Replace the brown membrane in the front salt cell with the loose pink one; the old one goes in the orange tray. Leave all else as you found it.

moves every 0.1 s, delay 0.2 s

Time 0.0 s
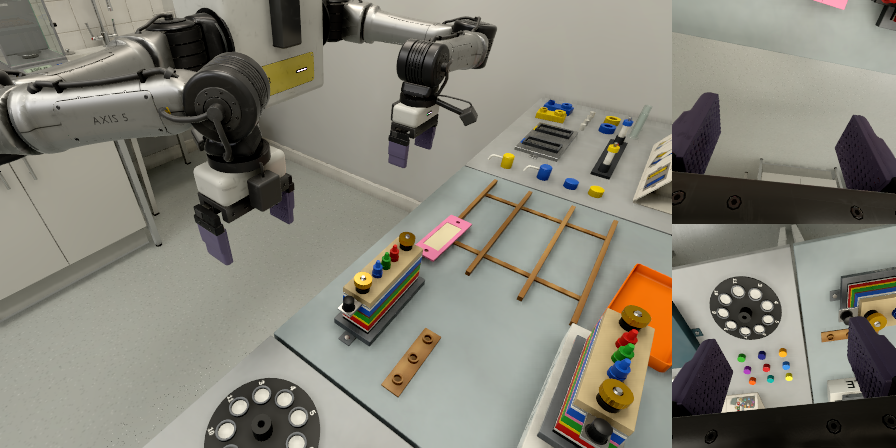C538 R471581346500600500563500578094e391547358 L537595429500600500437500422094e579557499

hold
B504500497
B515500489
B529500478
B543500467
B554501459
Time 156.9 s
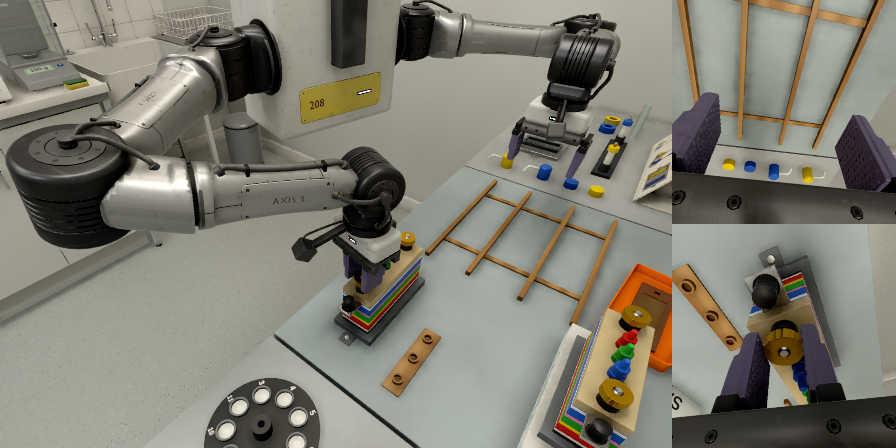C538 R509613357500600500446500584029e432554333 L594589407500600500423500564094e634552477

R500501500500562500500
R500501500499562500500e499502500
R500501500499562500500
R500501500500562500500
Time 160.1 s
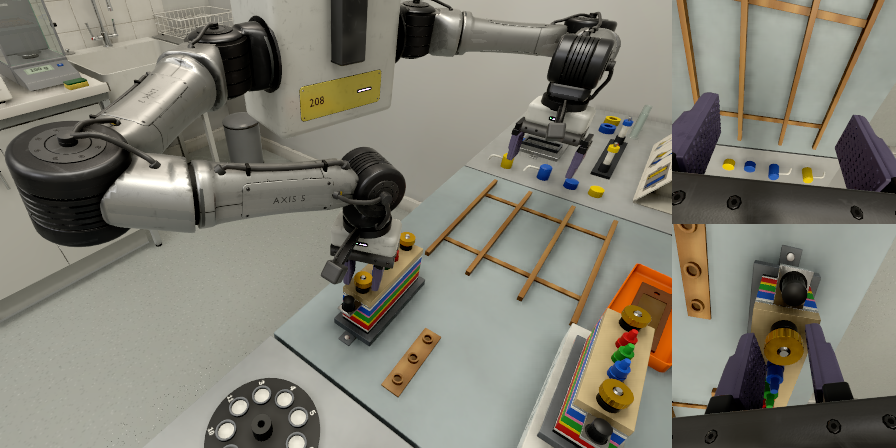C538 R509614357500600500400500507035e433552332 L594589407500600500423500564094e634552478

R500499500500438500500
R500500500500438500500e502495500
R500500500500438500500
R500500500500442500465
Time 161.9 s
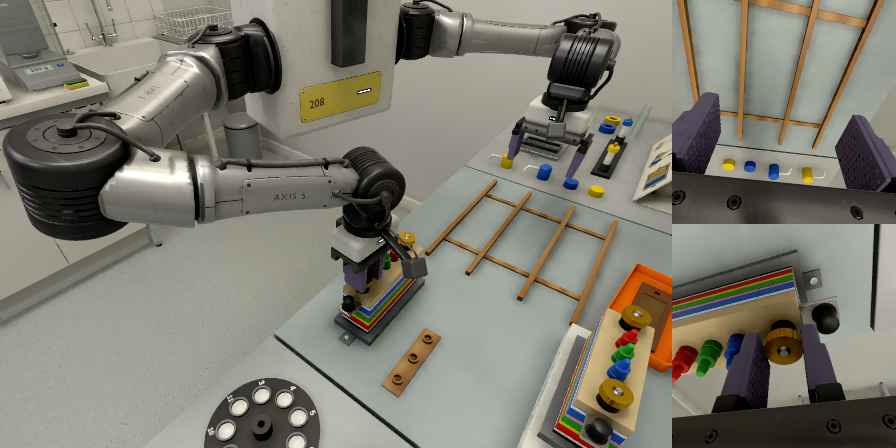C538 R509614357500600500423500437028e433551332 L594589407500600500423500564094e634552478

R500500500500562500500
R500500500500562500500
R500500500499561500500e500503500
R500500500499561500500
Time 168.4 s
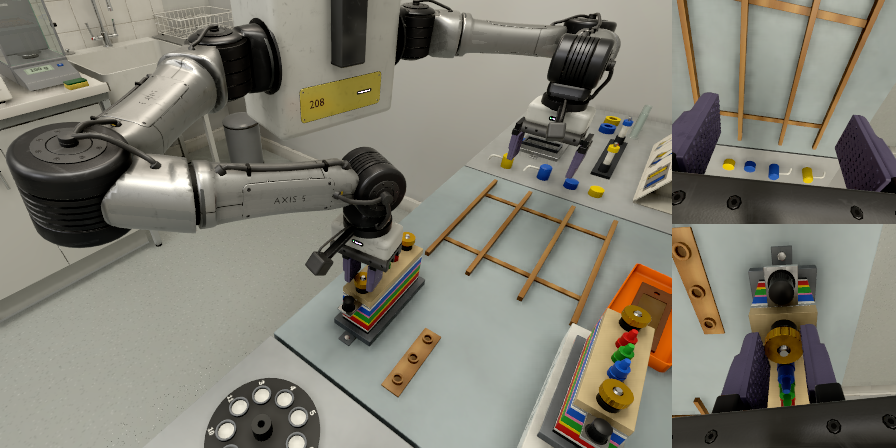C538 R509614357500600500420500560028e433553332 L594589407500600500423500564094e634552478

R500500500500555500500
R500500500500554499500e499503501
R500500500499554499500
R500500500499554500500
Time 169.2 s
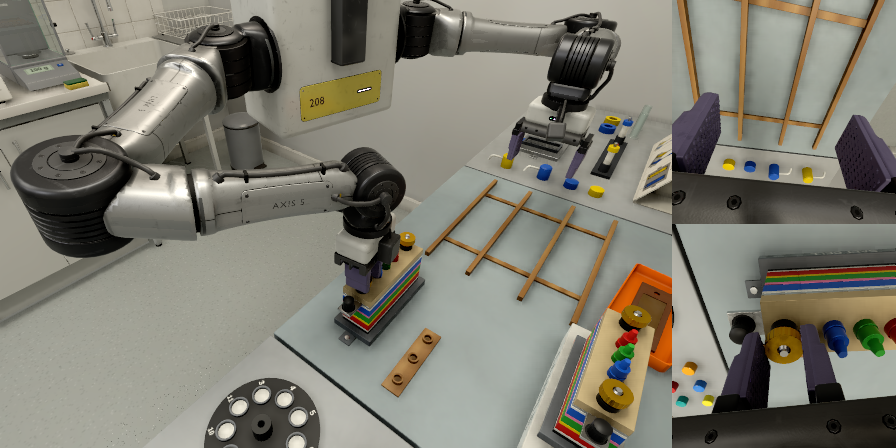C538 R509614357500600500560500580028e432557333 L594589407500600500423500564094e634552478

R500500501499549500500
R500500501499544500500
R500500501500542500500
R500500501500541500500e500501500
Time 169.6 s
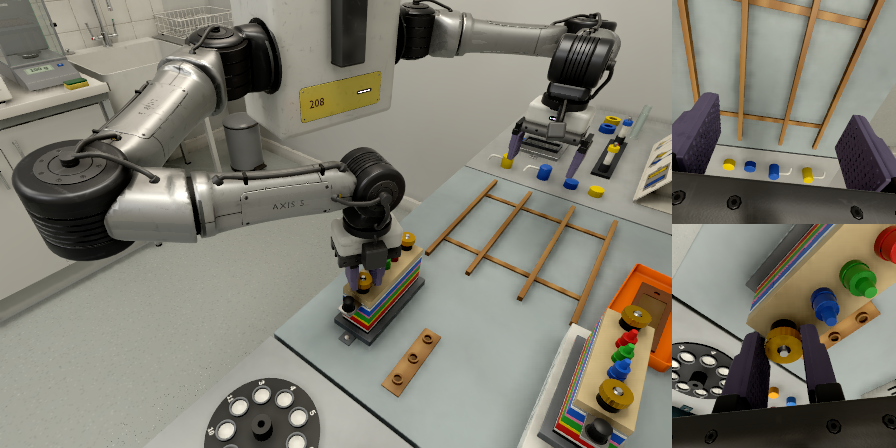C538 R509614357500600500598500519028e432558333 L594589407500600500423500564094e634552478

R500500501500541500500
R500500501500541500500
R500500501500541500500
R500500501500539500500e499502500
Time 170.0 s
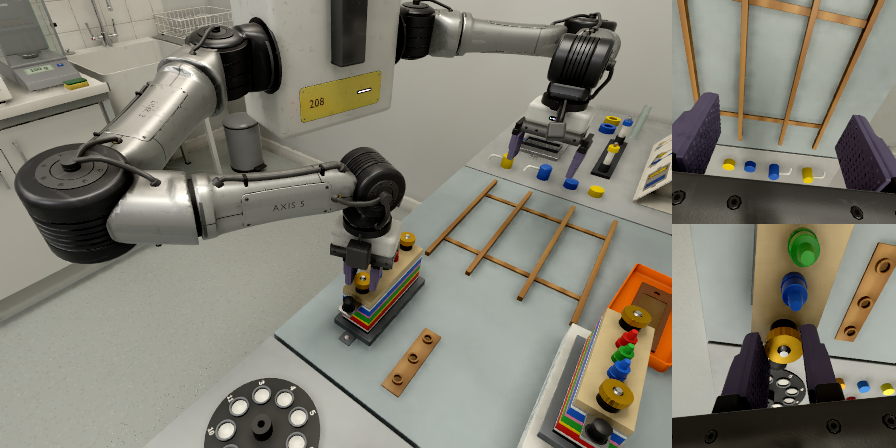C538 R509614357500600499589500454028e432560333 L594589407500600500423500564094e634552478

R500500500500526500500
R499500500500486500500
R499500500500478500500
hold
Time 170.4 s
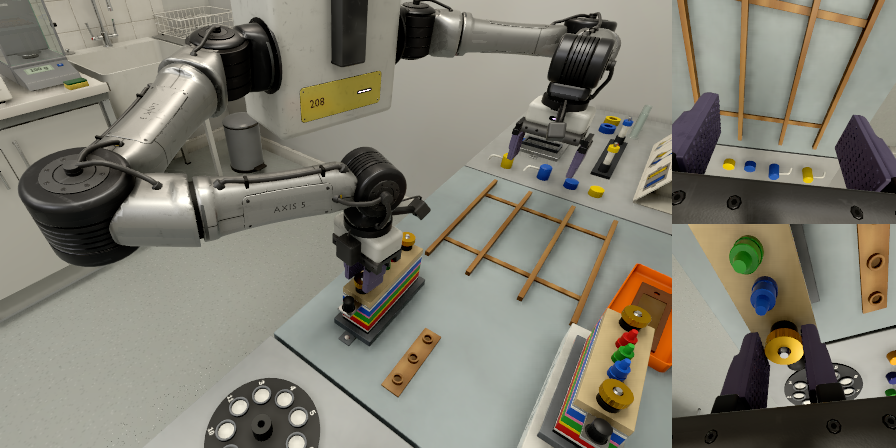C538 R509614358500600500575500433029e432561333 L594589407500600500423500564094e634552478

hold
hold
R499500500500499500510
R499500500500499500506
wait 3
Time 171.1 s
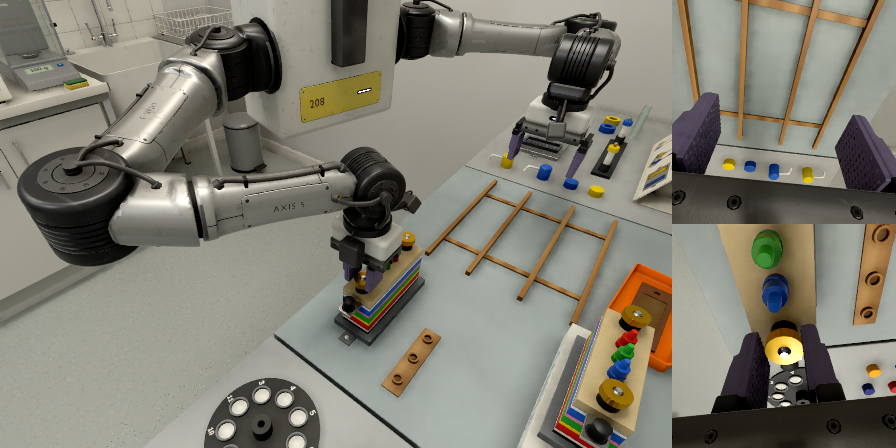C538 R509614358500600500580500440029e432561333 L594589407500600500423500564094e634552478

hold
R501497500
R501491500
R499483500500500500510
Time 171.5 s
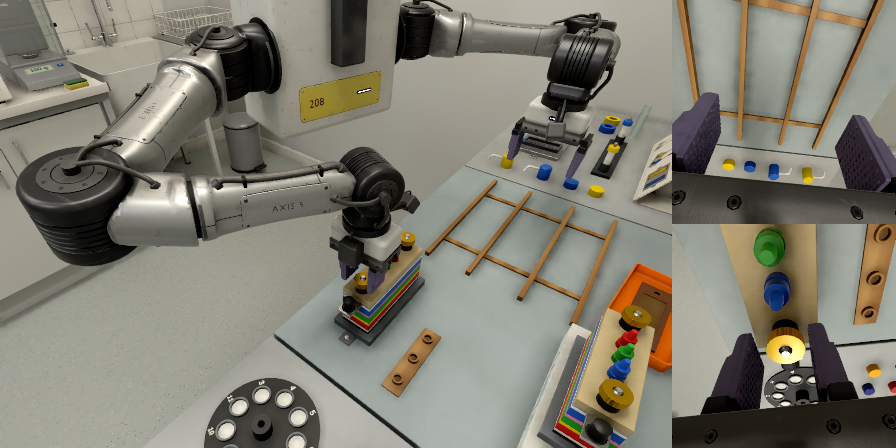C538 R509614358500600500580500441039e431561333 L594589407500600500423500564094e634552478

R497476499
R493471498500500500516
R488467496
R480468494500500500523
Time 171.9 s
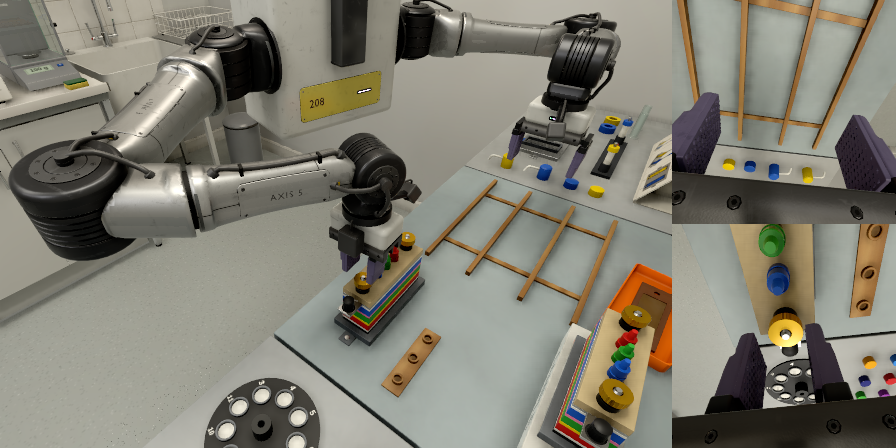C538 R509607358500600500580500441035e431558333 L594589407500600500423500564094e634552478

R472474493
R466478491500500501516
R463479490
R464480490501500500513
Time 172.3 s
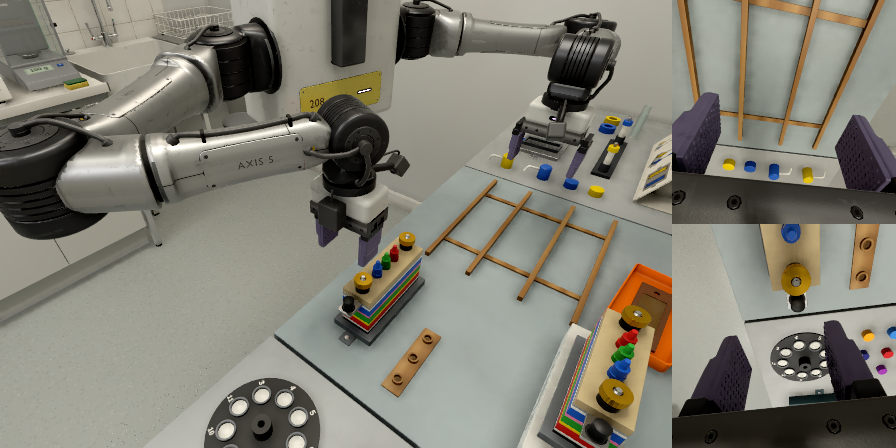C538 R501594355500600499580499441061e422552335 L594589407500600500423500564094e634552478

R469484492
R476488494500500500513
R483491496
R490494498
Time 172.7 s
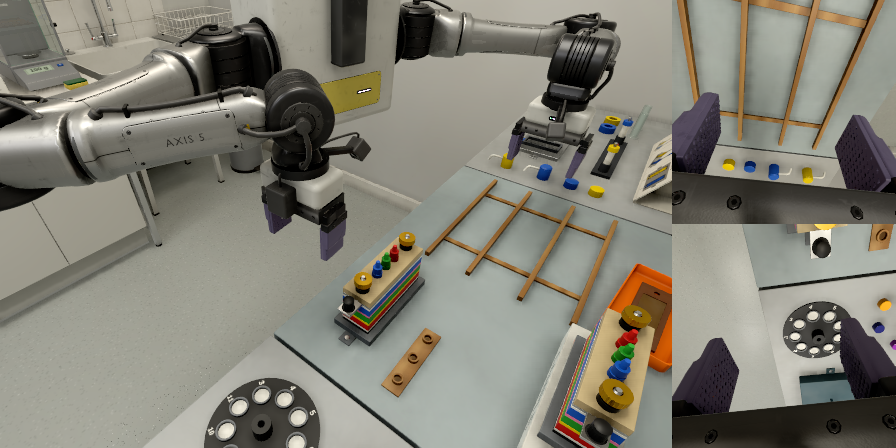C538 R485586350500600500581500441087e403548342 L594589407500600500423500564094e634552478

R495498499
hold
hold
hold
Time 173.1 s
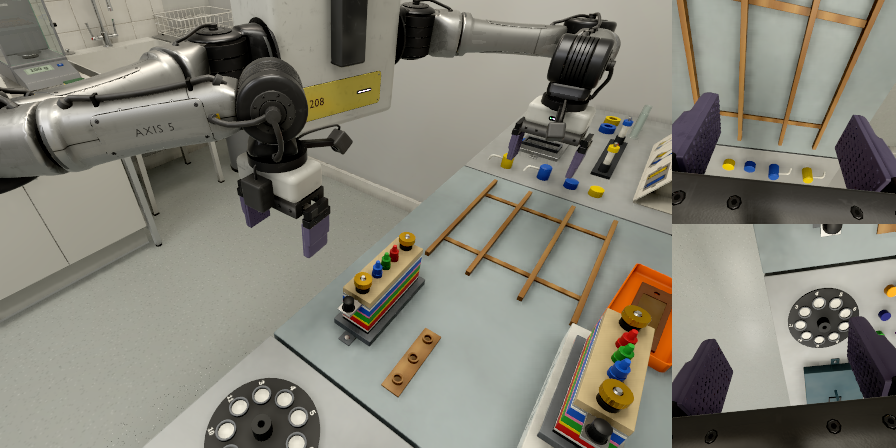C538 R481584350500600500581500441094e400548344 L594589407500600500423500564094e634552478

hold
hold
hold
hold
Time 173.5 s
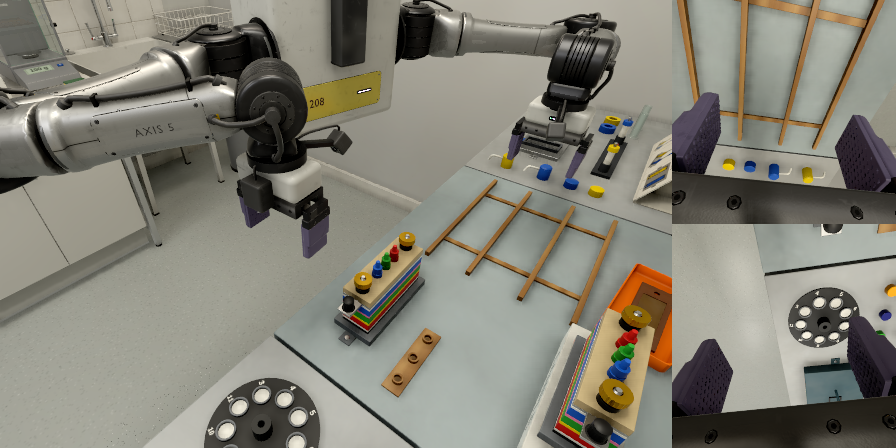C538 R481584350500600500581500441094e400548344 L594589407500600500423500564094e634552478

hold
hold
hold
hold
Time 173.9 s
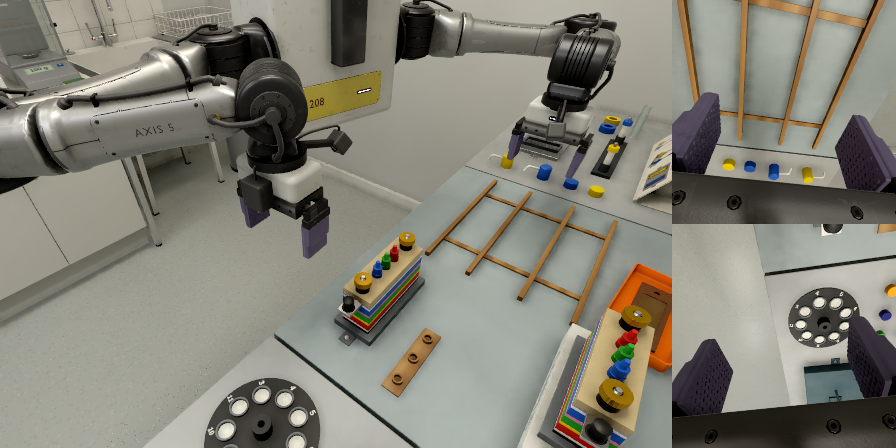C538 R481584350500600500581500441094e400548344 L594589407500600500423500564094e634552478

done
